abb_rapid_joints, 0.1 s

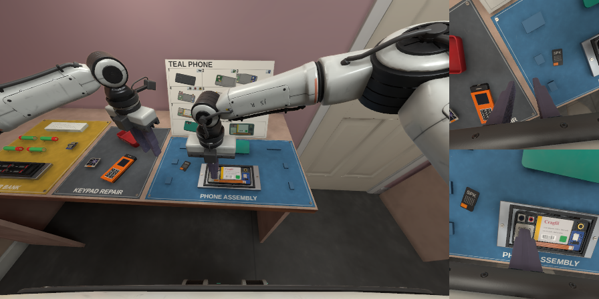R joints 104 2 -114 87 -74 68 -99, 429 35 32, 0 0 -100, -5 -100 0, 0. L joints 86 48 -81 95 88 -96 25, 491 251 90, 0 0 -100, -38 -93 0, 36. Torso joints 348. Base. Head 0 48. Camera 147 0 472, 67 0 -74, 0 -100 0
T_ROB_R: MoveAbsJ [103.8,2.4,-113.8,86.6,-73.9,68.3,-98.9], vmax, fine, tool0;
T_ROB_R: g_MoveTo 0.0;
T_ROB_L: MoveAbsJ [85.9,47.5,-81.2,94.8,87.8,-95.9,24.7], vmax, fine, tool0;
T_ROB_L: g_MoveTo 36.0;
Set_torso [347.8];
Set_base [0.0,0.0,0.0];
Set_head [0.1,48.0];

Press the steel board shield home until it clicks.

T_ROB_R: MoveAbsJ [103.2,2.2,-114.1,86.2,-74.0,68.1,-99.1], vmax, fine, tool0;
T_ROB_R: g_MoveTo 1.1;
T_ROB_L: MoveAbsJ [86.0,47.4,-81.2,94.4,87.9,-96.0,24.4], vmax, fine, tool0;
Set_torso [346.7];
